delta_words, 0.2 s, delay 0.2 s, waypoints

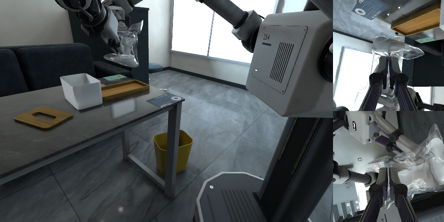R -140 27 617, 38 28 -88, -11 96 26, 2. L -147 78 574, 17 61 77, -99 9 15, 2. Camera 1096, 2 45 89, 100 -4 0

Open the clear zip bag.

R up 1 near 1 tipaway 10 tipleft 4 close 2 L right 3 up 2 near 6 tipnear 7 tipright 3 open 3
